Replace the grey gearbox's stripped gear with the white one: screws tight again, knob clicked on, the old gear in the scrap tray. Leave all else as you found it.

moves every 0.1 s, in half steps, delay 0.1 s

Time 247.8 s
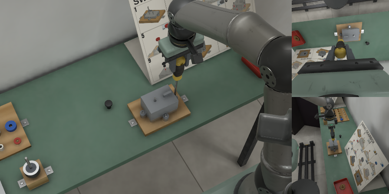C560 R527782438502600501424502435031e567678370

R500500500500388500500
R500500500500388500500
R500500500500388500500
R500500500500388500500
R500500500500388500500
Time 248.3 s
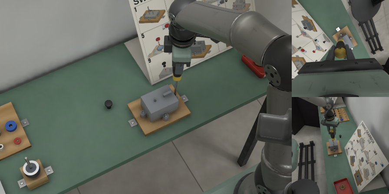C560 R527782438500600502520502402031e569678371

R500502500500396500500
R500510500500434500500
R500518500500486500500
R500514500500544500500e486502500
R500508500500590500500
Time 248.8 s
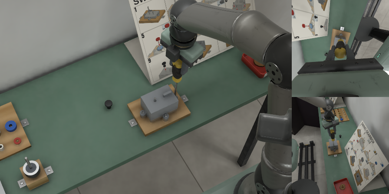C560 R527784438499600502567502426032e568678372

R500508500500610500500
R500508500500614500500
R500508500500614500500
R500508500500614500500
R500508500500614500500
